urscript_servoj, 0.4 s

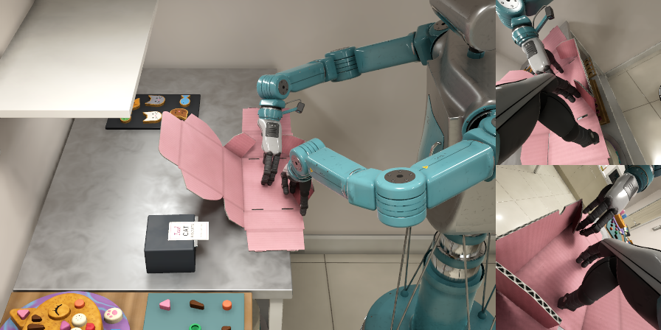R joints 71 20 -63 78 82 -67 -51, 551 -22 898, 18 2 -98, -6 100 1, 75, tips 15 1 125, 21 92 126, 4 92 126. L joints 103 45 -108 106 98 -42 -16, 478 120 917, -1 6 -100, -31 95 6, 76, tips 15 -1 124, 21 -92 125, 4 -92 125. Torso joints 283. Base. Camera 572 1429 2015, 2 -80 -60, -100 -2 0
servoj([1.2363, 0.3518, -1.0910, 1.3540, 1.4279, -1.1666, -0.8849]) # right
rq_move(55) # right
set_thumb([0.015, 0.001, 0.125]) # right
set_index([0.021, 0.092, 0.126]) # right
set_middle([0.004, 0.092, 0.126]) # right
servoj([1.7902, 0.7797, -1.8782, 1.8431, 1.7055, -0.7355, -0.2796]) # left
rq_move(53) # left
set_thumb([0.015, -0.001, 0.124]) # left
set_index([0.021, -0.092, 0.125]) # left
set_middle([0.004, -0.092, 0.125]) # left
set_torso([0.283])
set_base([0.000, 0.000, 0.0000])

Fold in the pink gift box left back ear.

servoj([1.2365, 0.3467, -1.1008, 1.3459, 1.4161, -1.1691, -0.8809]) # right
rq_move(109) # right
set_thumb([0.016, 0.013, 0.125]) # right
set_index([0.021, 0.083, 0.126]) # right
set_middle([0.004, 0.088, 0.125]) # right
servoj([1.8769, 0.8392, -1.7853, 1.6537, 1.9174, -0.9209, -0.4644]) # left
set_index([0.022, -0.092, 0.125]) # left
set_middle([0.004, -0.093, 0.125]) # left
set_torso([0.280])
